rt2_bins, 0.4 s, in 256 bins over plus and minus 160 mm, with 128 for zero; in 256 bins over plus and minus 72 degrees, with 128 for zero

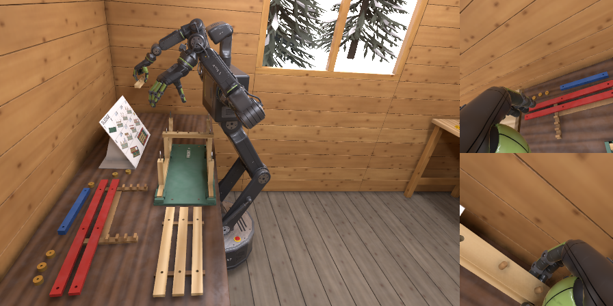R 412 -531 319, -1 0 -100, 97 -26 -1, 27, tips 16 24 124, 24 67 126, 6 67 126, -10 43 56, -22 42 51. L 360 394 490, 1 1 -100, -99 -17 -1, 96, tips 15 12 123, 21 -106 124, 4 -106 125, -13 -107 122, -28 -104 102. Base. Camera 485 1384 831, -31 -82 -48, -94 32 7

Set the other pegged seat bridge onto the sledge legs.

0 128 130 129 128 128 128 220 128 128 128 128 128 128 128 128 128 128 128 128 128 128 128 128 130 127 128 128 128 0 128 128 128 128 128 128 128 128 128 128 128 128 128 128 128 127 175 130
